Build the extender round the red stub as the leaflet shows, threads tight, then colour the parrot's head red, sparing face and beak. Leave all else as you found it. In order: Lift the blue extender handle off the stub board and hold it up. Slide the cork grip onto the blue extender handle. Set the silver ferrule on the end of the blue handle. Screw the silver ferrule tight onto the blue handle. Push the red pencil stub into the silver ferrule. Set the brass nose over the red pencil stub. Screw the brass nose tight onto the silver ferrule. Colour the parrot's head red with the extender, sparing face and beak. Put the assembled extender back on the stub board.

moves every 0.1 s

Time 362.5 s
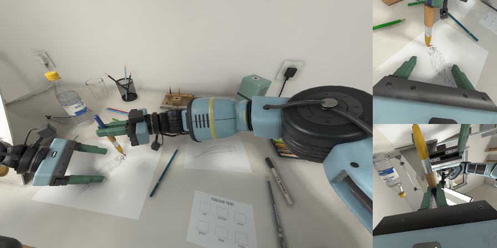C543 R439564311403497476524500403010e553535288 L436590303573563526533501406088e352535228

R501501499
R497501507
R498501502
R502501494
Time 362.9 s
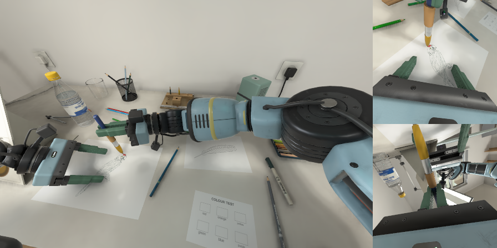C543 R439564311403497476524500403010e553535288 L436590303573563526533501406088e351535228

R500501498
R497501506
R498501502
R502501495
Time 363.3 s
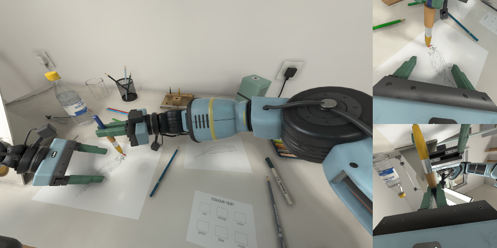C543 R439564311403497476524500403010e553535288 L436590303573563526533501406088e351535228

R500501499
R497501506
R499501502
R502501495
